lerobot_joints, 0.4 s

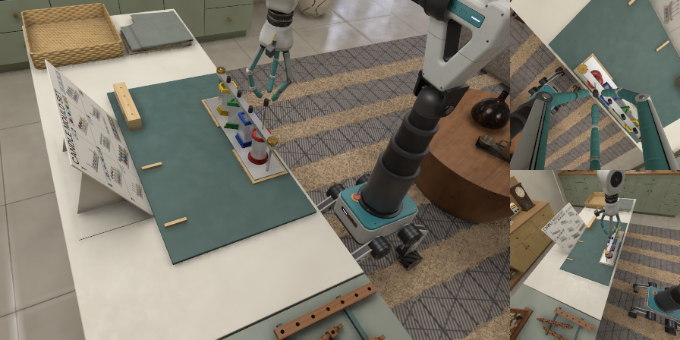R joints 117 26 -119 77 -64 80 -68, 601 -85 1048, 0 0 -100, 35 -94 0, 29, tips 0 -20 200, 18 11 199, -18 10 200. Torso joints 357. Base. Camera 1068 647 1664, -37 -58 -73, -89 44 10
{"j1.pos": 117.3, "j2.pos": 26.1, "j3.pos": -119.1, "j4.pos": 76.5, "j5.pos": -63.9, "j6.pos": 79.7, "j7.pos": -68.5, "grip.pos": 16, "thumb_x.pos": 0.0, "thumb_y.pos": -20.4, "thumb_z.pos": 199.8, "index_x.pos": 18.0, "index_y.pos": 10.8, "index_z.pos": 199.4, "middle_x.pos": -17.9, "middle_y.pos": 10.4, "middle_z.pos": 199.6, "t1.pos": 357.3, "forward.pos": 0.0, "left.pos": 0.0, "turn_left.pos": 0.0}

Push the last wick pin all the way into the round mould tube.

{"j1.pos": 115.9, "j2.pos": 26.1, "j3.pos": -120.6, "j4.pos": 77.3, "j5.pos": -64.6, "j6.pos": 77.0, "j7.pos": -68.2, "grip.pos": 16, "thumb_x.pos": 0.0, "thumb_y.pos": -20.8, "thumb_z.pos": 200.1, "index_x.pos": 17.7, "index_y.pos": 10.8, "index_z.pos": 199.5, "middle_x.pos": -18.0, "middle_y.pos": 10.5, "middle_z.pos": 199.1, "t1.pos": 357.5, "forward.pos": 0.1, "left.pos": -0.2, "turn_left.pos": 0.0}
